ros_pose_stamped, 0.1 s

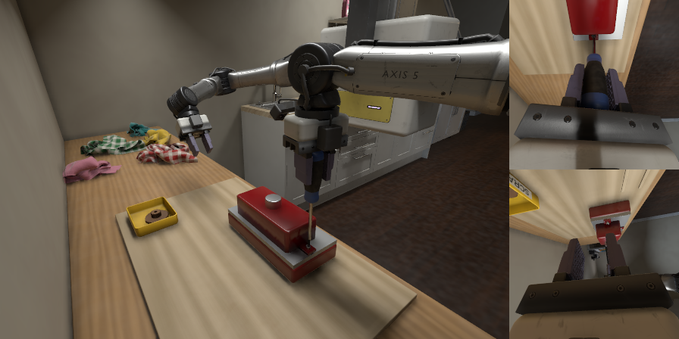R 451 -269 175, 2 66 -75, -100 3 0, 34. L 432 155 235, 0 0 -100, -97 24 0, 29. Base. Camera 761 436 427, -53 -75 -40, -80 59 -3
right_pose: {position: {x: 0.4505, y: -0.2692, z: 0.1748}, orientation: {x: -0.649, y: 0.673, z: 0.249, w: 0.255}}
right_gripper: {position: 0.0336}
left_pose: {position: {x: 0.4322, y: 0.1548, z: 0.2348}, orientation: {x: -0.616, y: 0.788, z: 0.001, w: 0.000}}
left_gripper: {position: 0.0288}
base: {forward: 0.0000, left: 0.0000, turn_left: 0.000}

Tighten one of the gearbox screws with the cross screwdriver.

right_pose: {position: {x: 0.4508, y: -0.2692, z: 0.1749}, orientation: {x: -0.649, y: 0.672, z: 0.248, w: 0.255}}
left_pose: {position: {x: 0.4332, y: 0.1547, z: 0.2288}, orientation: {x: -0.666, y: 0.746, z: 0.001, w: 0.000}}
left_gripper: {position: 0.0003}
base: {forward: 0.0000, left: -0.0002, turn_left: 0.000}
